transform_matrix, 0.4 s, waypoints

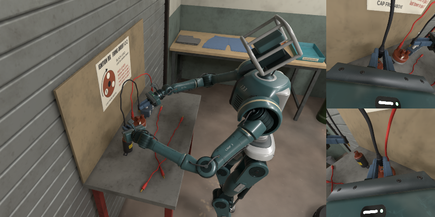R 682 -2 171, 67 67 -31, 71 -70 0, 14. L 683 228 193, 73 -61 -31, -65 -76 0, 14. Base. Camera 274 1080 1012, 19 -78 -60, -97 -25 2
right matrix: 0.220 0.710 0.669 0.682 0.224 -0.704 0.674 -0.002 0.949 0.002 -0.315 0.171; gripper: 0.014
left matrix: 0.236 -0.646 0.726 0.683 -0.200 -0.763 -0.615 0.228 0.951 0.000 -0.309 0.193; gripper: 0.014
base: 0.000 0.000 0.000

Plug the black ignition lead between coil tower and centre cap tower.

right matrix: 0.220 0.710 0.669 0.692 0.227 -0.704 0.672 0.007 0.949 0.005 -0.316 0.155; gripper: 0.000
left matrix: 0.237 -0.644 0.728 0.692 -0.197 -0.765 -0.613 0.221 0.951 0.002 -0.308 0.178; gripper: 0.000
